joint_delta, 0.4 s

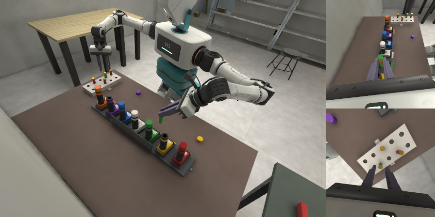R joints 102 69 -101 110 -86 89 -18, 420 -344 102, 0 0 -100, 86 -51 0, 36. L joints 95 86 -75 101 -56 79 -44, 449 340 261, 32 -59 -74, -88 -48 0, 16. Torso joints 299. Base. Camera 779 674 747, -50 -51 -70, -77 63 9

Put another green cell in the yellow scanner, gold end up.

L464515487431510507401484 B500500500
